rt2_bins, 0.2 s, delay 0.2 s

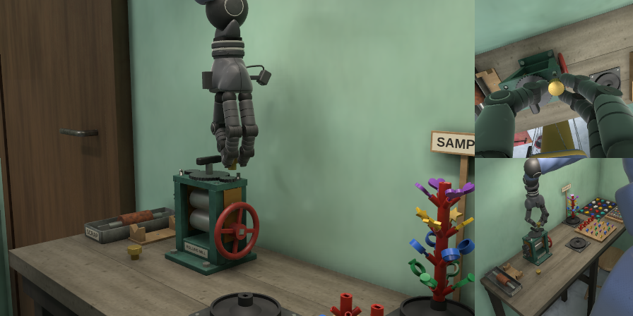R 723 -40 1031, 0 -4 -100, -17 -98 4, 15, tips 0 -19 176, 15 19 178, -15 18 177. Camera 226 -844 1172, 53 83 -15, 84 -54 -1

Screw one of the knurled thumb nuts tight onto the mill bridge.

0 131 127 126 128 128 128 255 128 128 128 128 128 128 128 128 128
